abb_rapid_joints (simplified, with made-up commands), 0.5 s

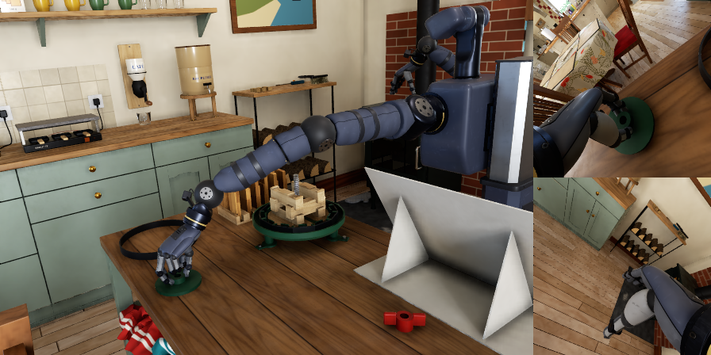R joints 81 57 -43 108 -111 102 -141, 530 -303 314, 0 0 -100, 100 0 0, 96, tips 15 -12 123, 21 106 124, 4 106 125, -13 107 122, -28 104 102. L joints -39 95 -18 35 117 -33 42, 218 926 22, 0 0 -100, 0 -100 0, 26, tips 16 -27 124, 24 -67 125, 6 -68 125, -10 -40 62, -21 -40 56. Torso joints 609. Base. Camera -702 1223 560, 80 -51 -30, -55 -83 -7
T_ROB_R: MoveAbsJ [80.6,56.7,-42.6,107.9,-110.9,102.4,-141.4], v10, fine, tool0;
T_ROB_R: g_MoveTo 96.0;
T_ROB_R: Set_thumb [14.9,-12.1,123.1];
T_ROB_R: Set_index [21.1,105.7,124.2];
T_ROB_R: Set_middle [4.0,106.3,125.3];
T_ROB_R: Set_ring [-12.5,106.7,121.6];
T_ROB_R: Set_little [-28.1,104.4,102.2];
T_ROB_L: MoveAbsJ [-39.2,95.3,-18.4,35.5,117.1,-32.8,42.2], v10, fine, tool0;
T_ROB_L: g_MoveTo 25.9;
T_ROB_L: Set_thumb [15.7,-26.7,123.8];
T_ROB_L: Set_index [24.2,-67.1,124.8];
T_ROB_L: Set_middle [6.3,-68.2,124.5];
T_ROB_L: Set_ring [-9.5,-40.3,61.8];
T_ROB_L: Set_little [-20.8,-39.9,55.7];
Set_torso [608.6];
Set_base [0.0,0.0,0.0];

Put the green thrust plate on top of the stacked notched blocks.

T_ROB_R: MoveAbsJ [80.3,57.1,-42.4,107.9,-110.7,102.2,-141.6], v10, fine, tool0;
T_ROB_R: Set_thumb [14.9,-12.0,123.1];
T_ROB_L: MoveAbsJ [-23.7,101.8,-42.0,40.1,128.6,-31.7,39.2], v200, fine, tool0;
T_ROB_L: g_MoveTo 10.9;
T_ROB_L: Set_thumb [18.7,-58.0,111.1];
T_ROB_L: Set_index [21.9,-50.5,119.9];
T_ROB_L: Set_middle [5.7,-51.3,117.9];
T_ROB_L: Set_ring [-9.5,-40.8,57.6];
T_ROB_L: Set_little [-21.1,-40.9,52.3];
Set_base [0.1,0.0,0.0];
